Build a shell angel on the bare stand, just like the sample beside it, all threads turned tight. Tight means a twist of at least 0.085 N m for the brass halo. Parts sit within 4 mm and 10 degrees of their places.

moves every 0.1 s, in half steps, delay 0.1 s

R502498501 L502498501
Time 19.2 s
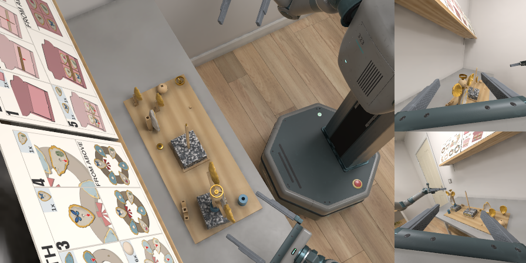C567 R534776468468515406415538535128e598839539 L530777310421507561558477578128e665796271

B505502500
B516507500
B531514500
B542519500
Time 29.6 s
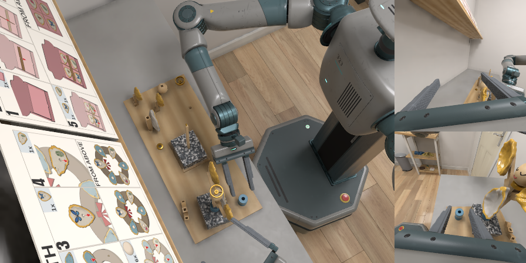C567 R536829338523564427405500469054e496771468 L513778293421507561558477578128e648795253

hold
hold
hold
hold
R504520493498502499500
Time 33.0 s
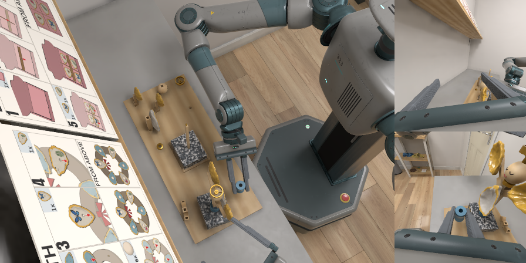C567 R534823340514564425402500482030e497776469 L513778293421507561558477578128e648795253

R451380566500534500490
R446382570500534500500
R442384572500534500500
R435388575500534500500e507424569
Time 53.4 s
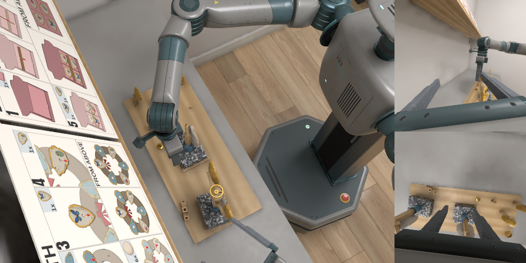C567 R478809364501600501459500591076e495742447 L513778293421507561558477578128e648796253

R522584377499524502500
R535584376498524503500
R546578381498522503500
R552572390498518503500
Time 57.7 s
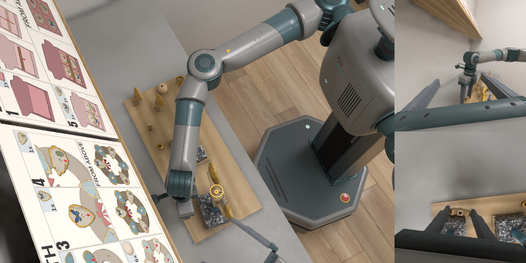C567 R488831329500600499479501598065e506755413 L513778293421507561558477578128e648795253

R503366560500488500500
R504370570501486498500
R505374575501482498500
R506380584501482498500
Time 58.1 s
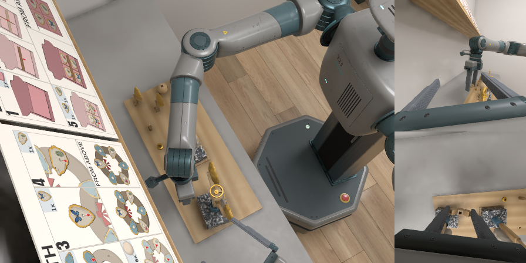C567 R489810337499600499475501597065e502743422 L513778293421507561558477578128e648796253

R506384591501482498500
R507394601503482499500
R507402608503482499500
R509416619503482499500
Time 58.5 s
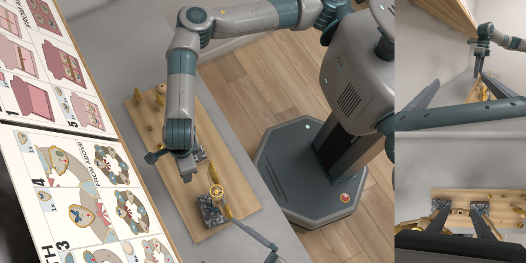C567 R489792350499600499466501594065e499733435 L513778293421507561558477578128e648796253

R509430626501484498500
R510452629500484500500
R509476624501486498500
R507500601
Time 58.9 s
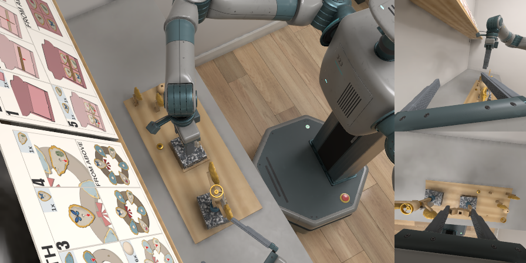C567 R490781367499600499457500591065e497727452 L513777293421507561558477578128e648796253

R506516574
R504520544
R503514524
R502506511500500500500
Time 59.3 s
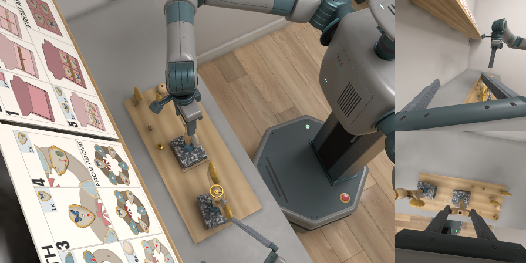C567 R491782380499600500454500589065e496728465 L513777293421507561558477578128e648796253

hold
hold
hold
hold
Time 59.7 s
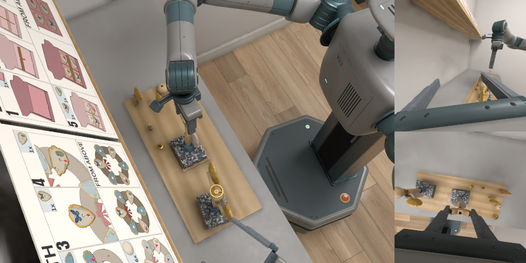C567 R491783382499600500454500589065e496729466 L513778293421507561558477578128e648796253

R502502501
R501506498
R501510498
R502512501
R501512503
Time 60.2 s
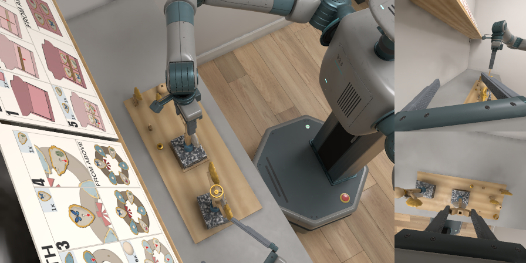C567 R491784381500600500454500589065e496729465 L513778293421507561558477578128e648796253

R502514504
R501512503
R501514503
R501512503e499502497
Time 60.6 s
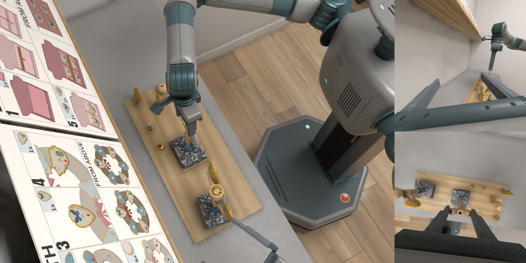C567 R491786381499600500454500589065e496731466 L513777293421507561558477578128e648796253

R502514504
R502512504
R503512502
R502512501
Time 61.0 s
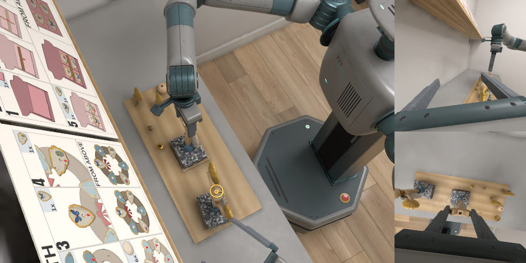C567 R491788381499600500454500589065e496731466 L513777293421507561558477578128e648796253

hold
hold
hold
R502520501499500502500
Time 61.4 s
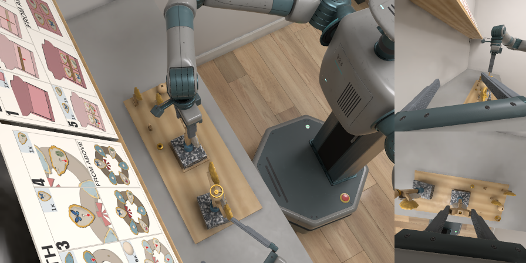C567 R491789381499600500454500589065e496731466 L513777293421507561558477578128e648796253

R502542501
R502562501
R502570501
R502572501
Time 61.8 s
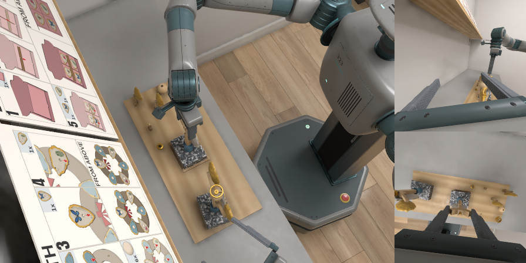C567 R491793381498600500454499589065e495733466 L513777293421507561558477578128e648796253

R502558501
R502536501
R502530501
hold
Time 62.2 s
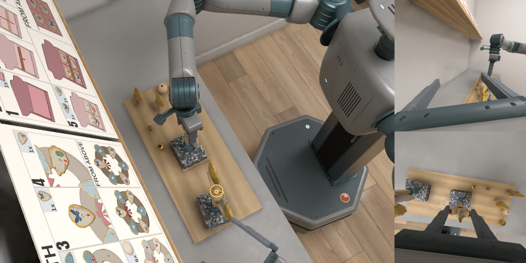C567 R491803381499600500454499589065e494739466 L513777293421507561558477578128e648796253

R502512501
hold
hold
R502500501499500502514
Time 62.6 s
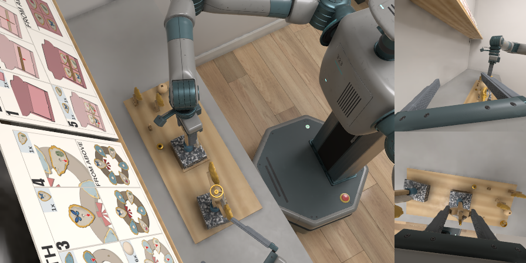C567 R491805381499600500454499589065e494740466 L513777293421507561558477578128e648796253

hold
hold
hold
hold
hold
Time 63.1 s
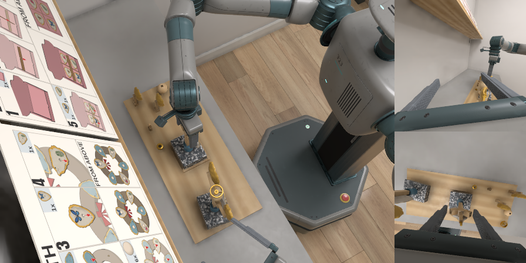C567 R491805381498600500454499589079e494740466 L513778293421507561558477578128e648796253

hold
R501474503
R501452503
R499438502
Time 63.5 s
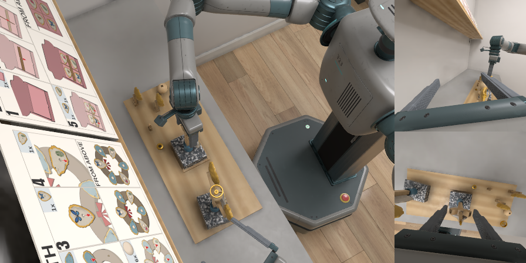C567 R491804381498600500454499589079e494740466 L513778293421507561558477578128e648796253

R496444499498502499500
R478472493498506499500
R458504487501510498490
R435540483501516498500
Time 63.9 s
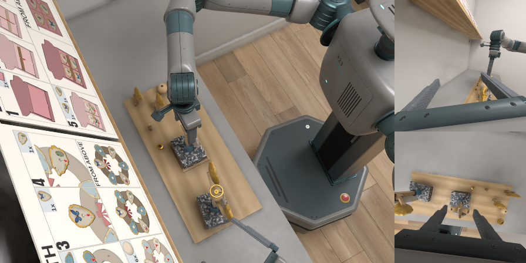C567 R489796380498600499455500589076e495736466 L513777293421507561558477578128e648796253

R417566480501522498489
R408588486500526500500
R409602499500528500488
R418612518499528502500
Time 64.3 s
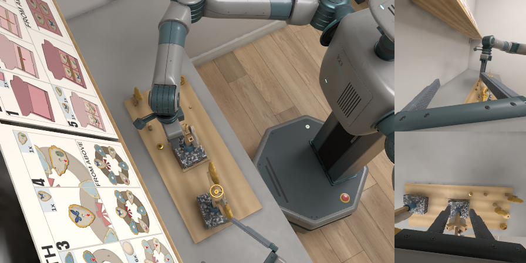C567 R477806377500600500465500594047e494741461 L513778293421507561558477578128e648796253

R433620535499528502500
R454620546499528502500
R470614552499526502500
R483596544500520500500e503552528
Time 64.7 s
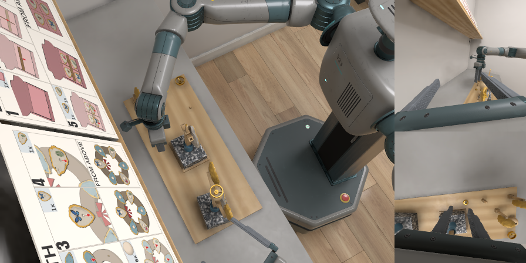C567 R467824381500600500480500598046e494751462 L513778293421507561558477578128e648795253

R492576530e501538513
R496548517500506500500
hold
R499508504499502502500
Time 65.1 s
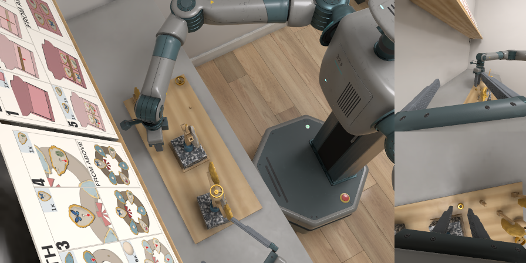C567 R465836386501600500486500599046e494757465 L513778293421507561558477578128e648796253

hold
hold
hold
R501516503
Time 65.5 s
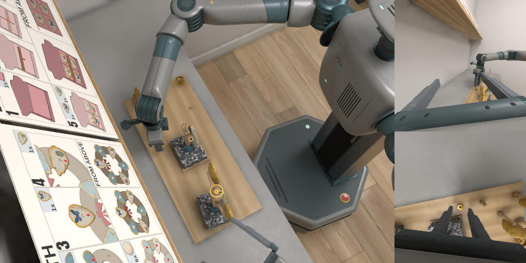C567 R465836386500600500487500599046e494758466 L513777293421507561558477578128e648796253

R501534503
R501546503
R501548503
R501540503
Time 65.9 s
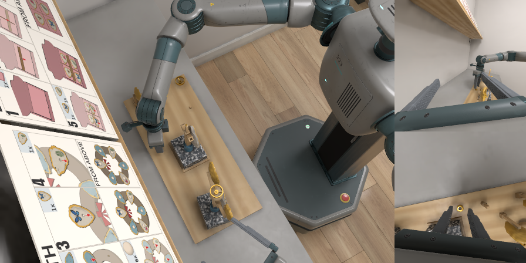C567 R465841386500600500487500599046e494760465 L513778293421507561558477578128e648796253

R502534501
R503522502
hold
hold
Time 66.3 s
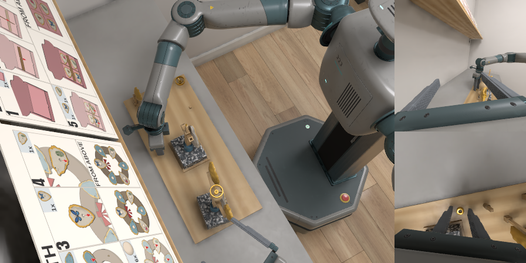C567 R465847386500600500487500599046e494763465 L513777293421507561558477578128e648796253

hold
R501498503500500500460
R501498503500500500460
R501498503500500500460
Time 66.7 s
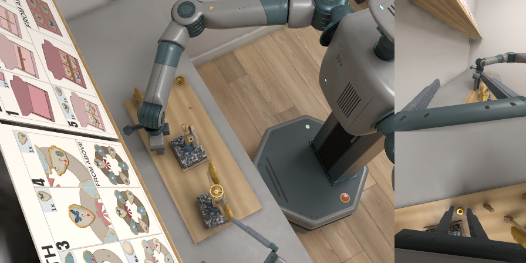C567 R465847386500600500487500599025e494764465 L513777293421507561558477578128e648796253

hold
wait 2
R502474501
R503446502498502499500
R506408502498514499500
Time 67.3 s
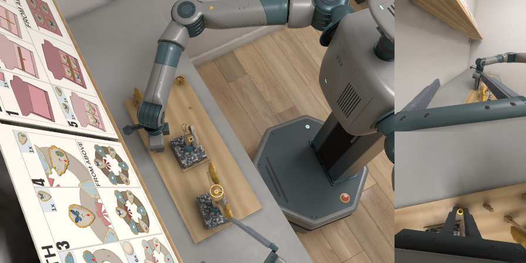C567 R465846386500600500487500599022e494764465 L513778293421507561558477578128e648796253

R509382504498528499500
R515364503500538500500
R518354502501544498500
R524350499501546498500
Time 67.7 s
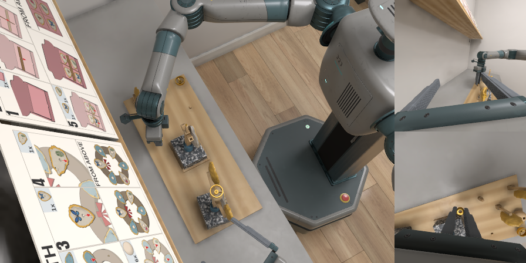C567 R466828386500600499501501600022e494756467 L513777293421507561558477578128e648796253

R529348500501548498500
R537350498501548498500e505416496
R543352497501548498500e508416496
R554356495501548498500e510414492
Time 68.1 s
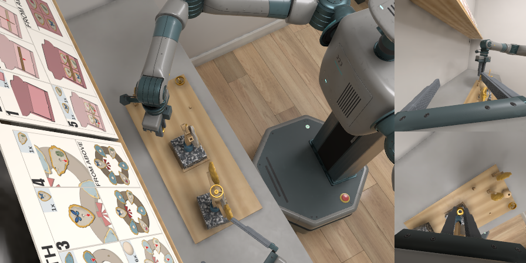C567 R470806385500600499526501597022e494744468 L513778293421507561558477578128e648796253

R566366491501548498500
R581388487501540498500
R592418485500530500500
R587458486
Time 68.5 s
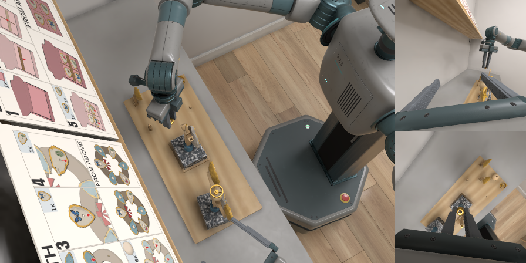C567 R480786384500600499548500588022e496731467 L513778293421507561558477578128e648795253

R573490489
R548504493499504497500
hold
hold
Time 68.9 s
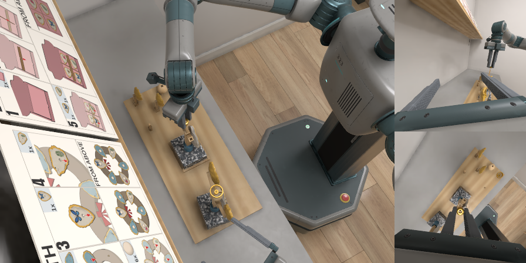C567 R491783382500600500553500585022e496727466 L513777293421507561558477578128e648795253

hold
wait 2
R502504501
R502508501
R502512501
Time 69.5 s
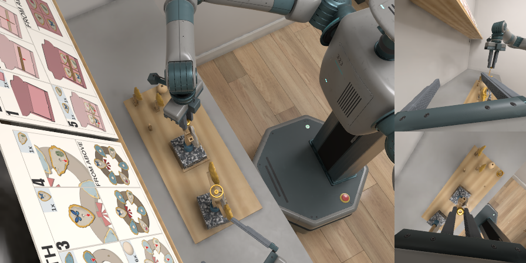C567 R491784381501600499553500585022e496727466 L513777293421507561558477578128e648795253

R502514501
R501514503
R501514503
R502514504
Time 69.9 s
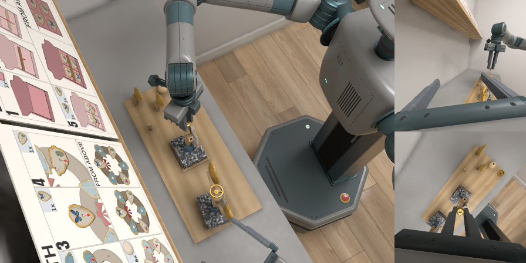C567 R491786381501600499553500585022e496728466 L513778293421507561558477578128e648795253

R502514504
R502514504
R501514503
R501514503
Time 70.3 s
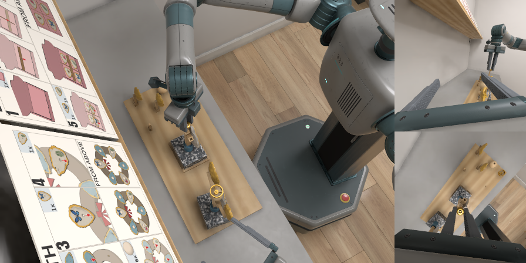C567 R491788381501600499553500585022e496730466 L513778293421507561558477578128e648795253

R501514503
R501514503
R502514501
R503514502
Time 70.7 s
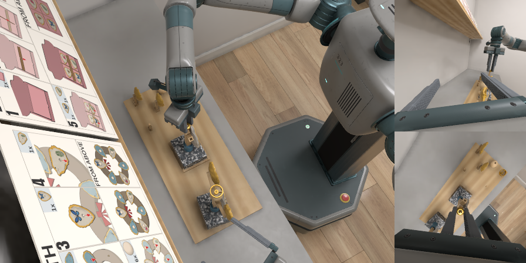C567 R491791381501600499553500585022e496731466 L513778293421507561558477578128e648795253

R503514502
R502514504
R501514503
R501514503
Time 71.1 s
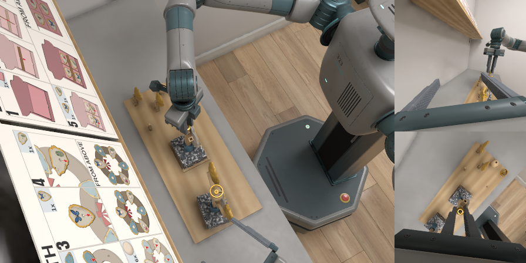C567 R491793381501600499553500585022e495732466 L513778293421507561558477578128e648795253

R502512501
R502512501
R502512504
R502514504
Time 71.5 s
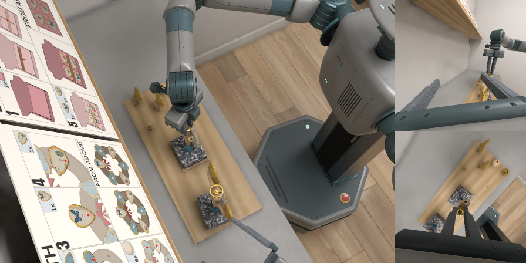C567 R491795381501600499553500585022e495734466 L513778293421507561558477578128e648795253

R502514504
R501514503
R502514501
R502514501
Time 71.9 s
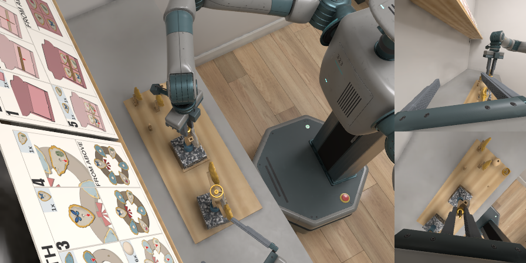C567 R491798381501600499553500585022e495735467 L513778293421507561558477578128e648795253

R503514502
R502510504
hold
hold
